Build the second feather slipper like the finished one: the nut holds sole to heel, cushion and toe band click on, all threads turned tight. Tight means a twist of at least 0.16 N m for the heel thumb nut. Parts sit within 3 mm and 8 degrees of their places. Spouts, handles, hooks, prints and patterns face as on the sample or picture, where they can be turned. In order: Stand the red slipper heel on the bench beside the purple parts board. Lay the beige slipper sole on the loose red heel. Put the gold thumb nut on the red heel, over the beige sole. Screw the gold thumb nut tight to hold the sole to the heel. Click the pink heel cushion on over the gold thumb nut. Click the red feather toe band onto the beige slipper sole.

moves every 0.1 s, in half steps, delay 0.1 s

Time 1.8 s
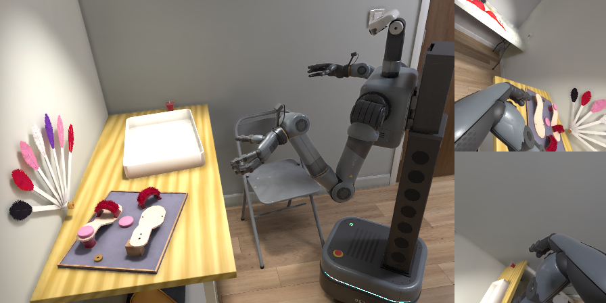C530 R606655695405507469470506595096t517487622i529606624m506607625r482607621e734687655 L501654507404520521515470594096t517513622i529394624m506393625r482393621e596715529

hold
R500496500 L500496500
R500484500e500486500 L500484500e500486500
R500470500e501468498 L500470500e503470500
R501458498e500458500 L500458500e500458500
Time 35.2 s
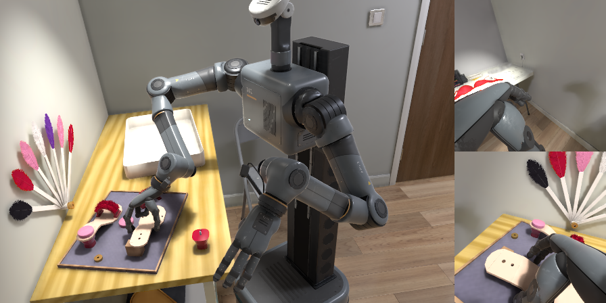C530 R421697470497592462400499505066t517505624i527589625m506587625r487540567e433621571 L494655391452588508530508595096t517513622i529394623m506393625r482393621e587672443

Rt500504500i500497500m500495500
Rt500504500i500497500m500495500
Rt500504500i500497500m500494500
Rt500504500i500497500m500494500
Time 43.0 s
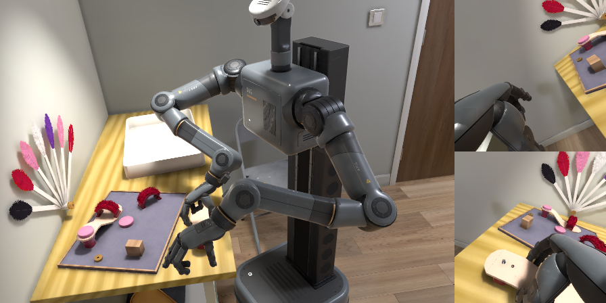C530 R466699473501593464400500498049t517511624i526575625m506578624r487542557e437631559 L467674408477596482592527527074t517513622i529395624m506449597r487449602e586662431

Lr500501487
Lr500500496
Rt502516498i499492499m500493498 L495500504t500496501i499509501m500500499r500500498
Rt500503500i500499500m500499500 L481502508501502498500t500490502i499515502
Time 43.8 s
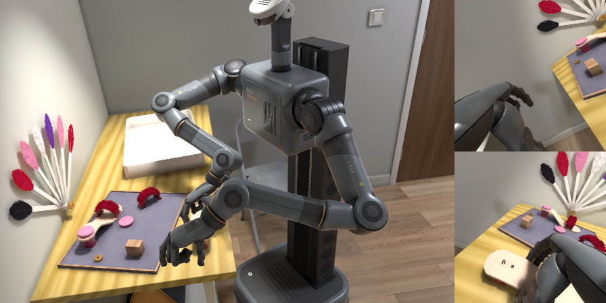C530 R466699472501593464400500499053t517509624i526577625m506580624r487542557e437632559 L459676412479596484594525525050t517501624i527414622m506456575r487460567e577663429

R499500502500502500500t500494500i501510500m500507500r500499503 L406512542503508492500t500488485i499509492
Rt500494500i501511500m500508500r500499505 L406512542506508492500t500489487i500503497
R502494501t500496500r500498506 L406512542506508492500t500490492i500503499
R500480500t500501500r500499506 L406512542505508494500t500498501i499506498m500500499r500500499
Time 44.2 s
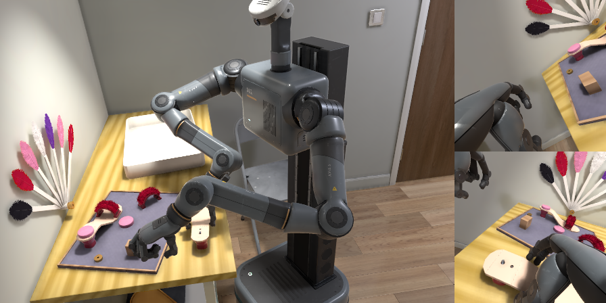C530 R466699473500593464400500500065t517504624i527585625m506586624r487541560e438632559 L439678421485598489596517521029t517486611i527425609m506456575r487460567e555663427

R492470507500498500500 L407512543506508495500t500500499i500501500m500501500r500500499
R479466522503494502500r500500503 L407512543506506495500t501495498i500504499m500500499
R461466535507490508500e481458548 L405512543505506494500t501486495i499509497m500500497r500500497
R441472551509484512500e481448568 L405512543505508494500t500498499i500499500m500500501r500500501
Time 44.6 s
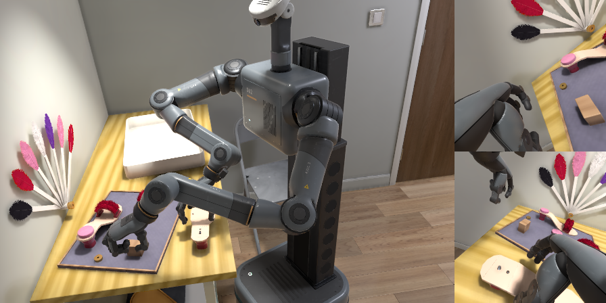C530 R464693475500594465400499498068t517504624i527589625m506589624r487540565e436628562 L418681431490599494598511516023t517482608i526428609m506456575r487460566e534660431

R431480561510480513500e485446586 L407520540505508494500m500500501r500500501
R431482565510480513500e493442592 L414536538506508492500
R429480564509480514500e502448594 L422548534506508495500i500497501
R429480564509480514500e513452595 L438556526505506496500
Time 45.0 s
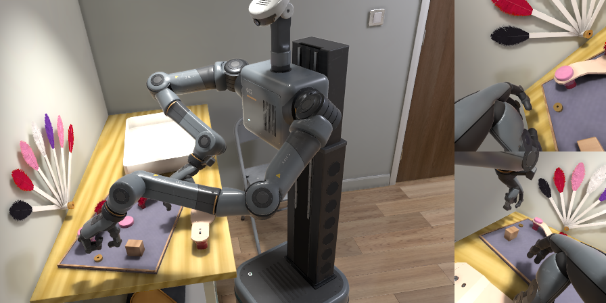C530 R449688488496596472402491484067t517505624i527589625m506589624r487540566e433616579 L398686441497600497600503509020t517479607i526428608m506456575r487460566e513652440

R429482564510482513500e519456597 L458556519504504495500
R429480564510482513500e528456592 L478546509
R431482565509480514500e537460591 L494534501
R430480562511480516500e541466581 L501516498
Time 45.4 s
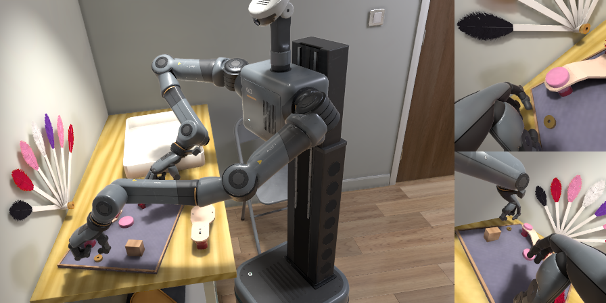C530 R433684502490597478406484469067t517505624i527589625m506589624r487540566e437606601 L388697446501600500600499506022t517480607i526427609m506456575r487460566e502646451

R430480562512482514500e544470574
R429482564510482513500e548472569
R428482566509480514500
R428480566509480514500
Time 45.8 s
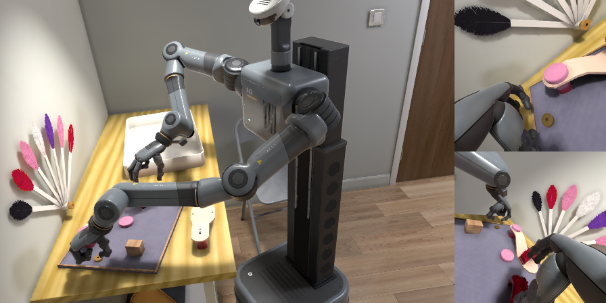C530 R417680517483597484414477454067t517505624i527589625m506589624r487540566e447599618 L388699445501600500600499506022t517480607i526427609m506456575r487460566e502647451

R430482562510482513500
R438484556509484512500
R449486544507486510500
R463490532505490506500
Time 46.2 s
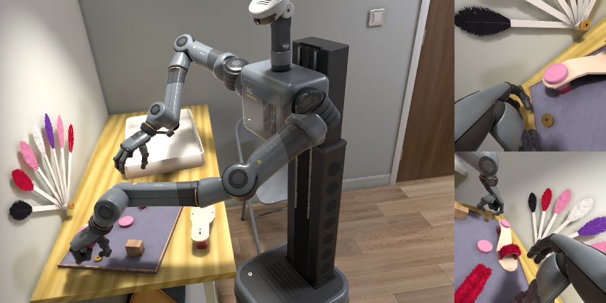C530 R402676531475596488424473440067t517505624i527589625m506589624r487540566e457596628 L388699445500600500600500506022t517480607i526427609m506456575r487460566e502647451

R477494520502496504500
R491496508
R498500503502500501500
R500500500
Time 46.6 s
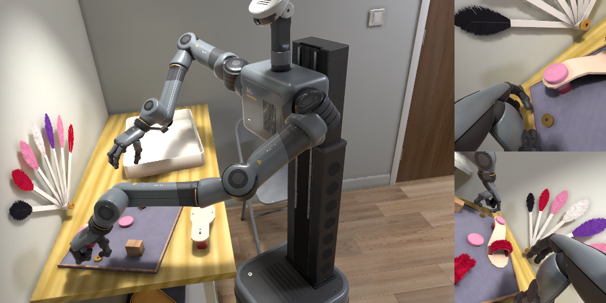C530 R396674536472596489428472436067t517505624i527589625m506589624r487540566e460595630 L388699445500600500600500506022t517480607i526427609m506456575r487460566e502647451

hold
L499504504
L499512514
L497518520
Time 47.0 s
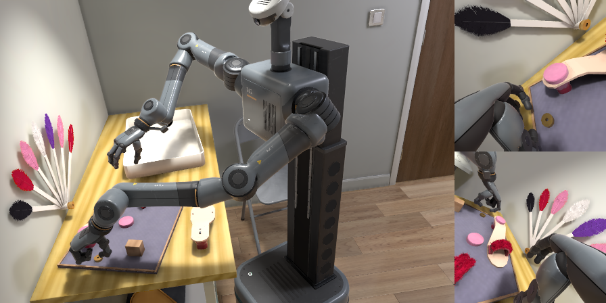C530 R396674536472596490429472436067t517505624i527589625m506589624r487540566e460595630 L388700446500600500600500506022t517480607i526427609m506456575r487460566e502647451

L496524522
L497524518
L498522509
L502518501
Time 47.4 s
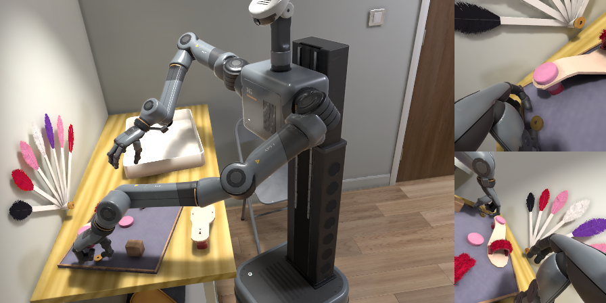C530 R396674536472596490429472436067t517505624i527589625m506589624r487540566e460595630 L387704450500600500600500506022t517480607i526427609m506456575r487460566e501648455

L501508498
L501504498
hold
hold
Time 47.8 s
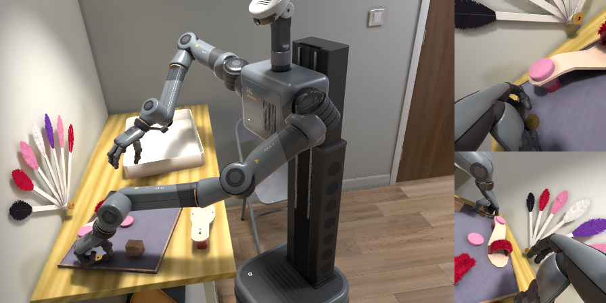C530 R396674536472596490429472436067t517505624i527589625m506589624r487540566e460595630 L387707450500600500600500506022t517480607i526427609m506456575r487460566e500648456

L500498503
hold
L500498500
hold
hold
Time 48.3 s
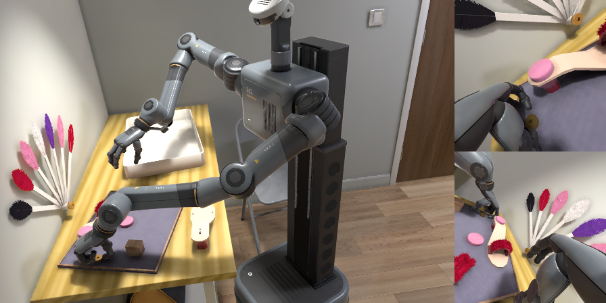C530 R396674536472596490429472436067t517505624i527589625m506589624r487540566e460595630 L387707450500600500600500506022t517480607i526427609m506456575r487460566e500648456

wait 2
L500502500
L500504500
hold
L502502501t500495500i500505500
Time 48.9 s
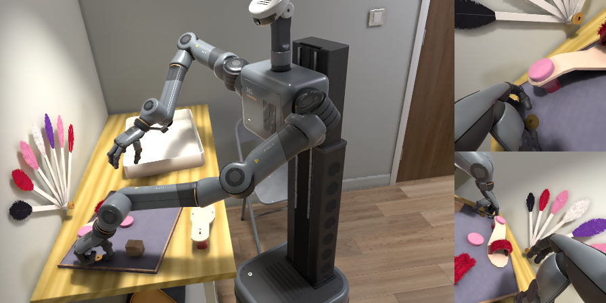C530 R396674536472596490429472436067t517505624i527589625m506589624r487540566e460595630 L387707450501600500600499506022t517480607i526427609m506456575r487460566e500648456

hold
Li500505500
Li500505500
Li500505500
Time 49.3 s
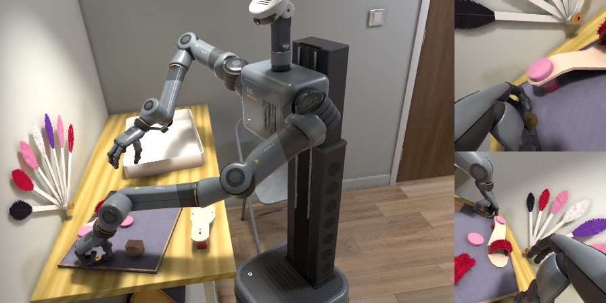C530 R396674536472596490429472436067t517505624i527589625m506589624r487540566e460595630 L387707451500600500600500506015t517476607i526432609m506456575r487460566e500648456

Lt500499500i500505500
Lt500498500i500505500
Lt500501500i500501500
L500502500t500497499i500502499m500500499r500500499
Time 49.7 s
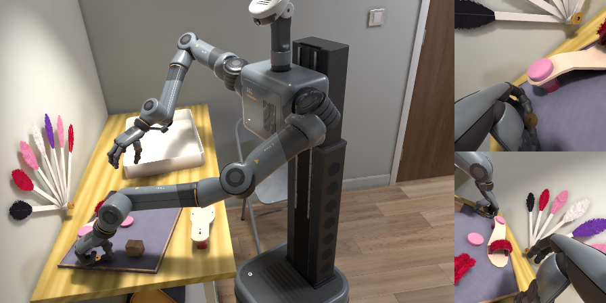C530 R396674536472596490429472436067t517505624i527589625m506589624r487540566e460595630 L387707451500600500600500506012t517475607i525436609m506456575r487460566e500648456

Lt501495498i500504497m500500497r500500497
Lt501494498i500505497
L500502500t501493498i500507497m500500497r500500497
Lm500500497r500500497
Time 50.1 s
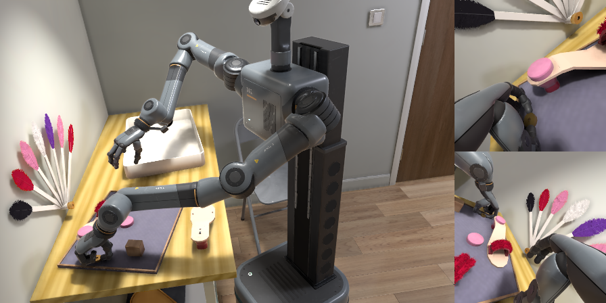C530 R396674536472596490429472436067t517505624i527589625m506589624r487540566e460595630 L387707451500600500600500506010t517473607i525437608m506456572r487460564e500648456

L500502500m500500497
Li499507498m500500497r500500497
hold
Lm500500497r500500497
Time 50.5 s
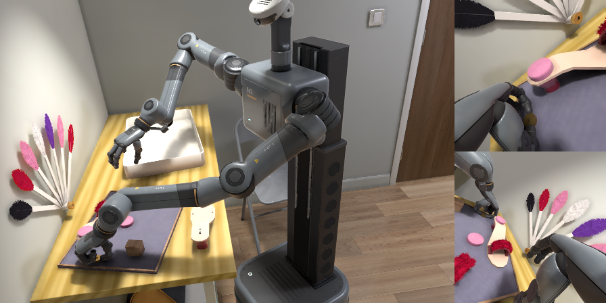C530 R396674536472596490429472436067t517505624i527589625m506589624r487540566e460595630 L387707451500600500600500506010t517472607i525437608m506456568r487460561e500648456

L500504500
hold
Lm500500497r500499498
hold
L500494500
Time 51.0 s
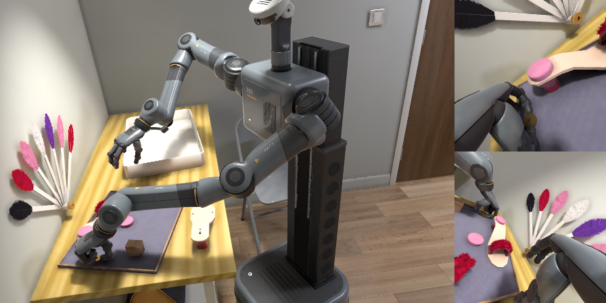C530 R396674536472596490429472436067t517505624i527589625m506589624r487540566e460595630 L387707451500600500600500506010t517472607i525437609m506456566r487459558e500648456

L501478498m500499499r500498499
L504458498500502500500t501496499i499506497
L511444498500506500500t501498499i500504498r500499500
L526434499500512500500t501499499m500500501r500500501
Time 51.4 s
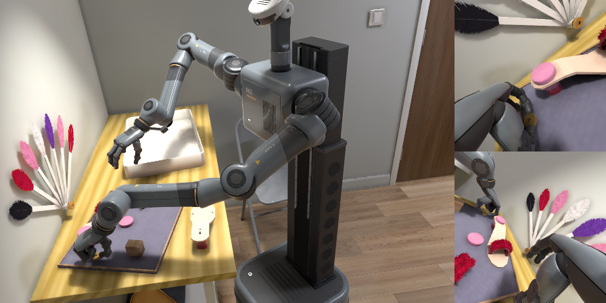C530 R396674536472596490428472436067t517505624i527589625m506589624r487540566e460595630 L387703450500600500600500505010t517472607i525437609m506455563r486457556e501648454

L547426498500520500500m500500502r500501502
L569432495500528500500t501498499i500505498
L589450492501532498500t501497499
L602470492501532498500i500506497m500500499r500499499
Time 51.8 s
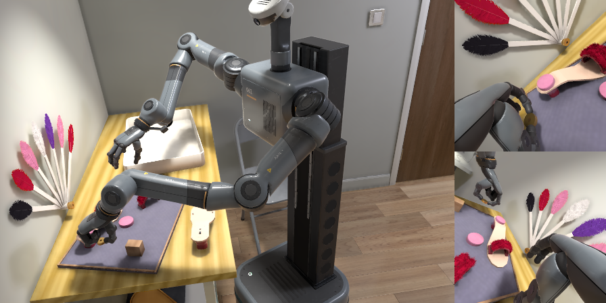C530 R396674536472596490429472436067t517505624i527589625m506589624r487540566e460595630 L397688450499600499600501491010t517472607i525436609m506455565r487458558e511652443

L609488492501532498500t501495498i500507497
L612498492501530496500e589520452
L612502492501530496500
L610502493501530498500
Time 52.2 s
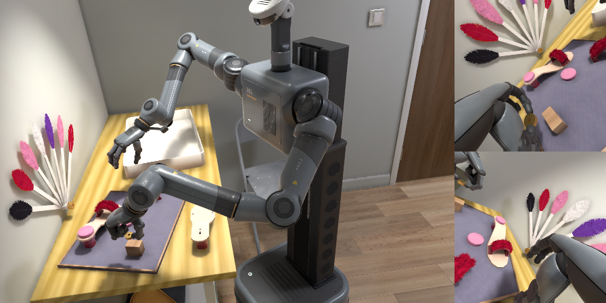C530 R396674536472596490429472436067t517505624i527589625m506589624r487540566e460595630 L420684447500600499595500469010t517472607i525437609m506455564r486457557e530658431

L610500493501532498500
L603504493502530497500
L593514493502526497500
L572522494501522498500
